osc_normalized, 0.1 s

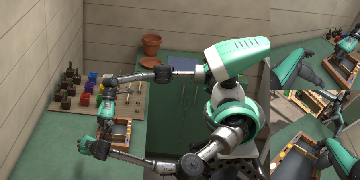R 599 79 934, 0 7 -100, 5 100 7, 25, tips 15 27 124, 24 67 125, 6 67 125, -10 41 61, -22 41 55. L 635 255 983, -25 -65 -72, -93 37 0, 96, tips 15 12 123, 21 -106 124, 4 -106 125, -13 -107 122, -28 -104 102. Base. Camera 495 1381 1964, 0 -85 -52, -100 -4 7

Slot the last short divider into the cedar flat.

[-0.041, -0.136, 0.018, -0.002, 0.000, -0.096, 0.45, 0.000, 0.000, 0.000, 0.000, 0.000, 0.000, 0.000, 0.000, 0.000, 0.000, 0.002, 0.008, 0.000, 0.000, 0.000, 0.000, 0.000, 0.000, 0.000, 0.000, 0.000, -1.00, 0.000, 0.000, 0.000, 0.000, 0.000, 0.000, 0.000, 0.000, 0.000, 0.000, 0.000, 0.000, 0.000, 0.000, 0.000, 0.000, 0.000, 0.000]
